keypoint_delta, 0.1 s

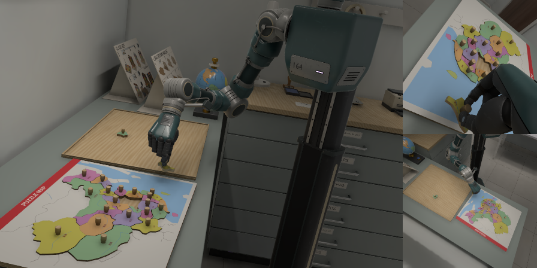R -38 486 1093, 1 100 1, -24 1 -97, 1, tips 15 36 124, 16 59 125, 7 44 65, -10 43 57, -22 41 52. Base. Camera 564, 5 33 94, 99 -14 0

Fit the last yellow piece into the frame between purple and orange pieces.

R479501440503499494496499507t501506499i501494498m500500500r500500500l500500500 B500500500
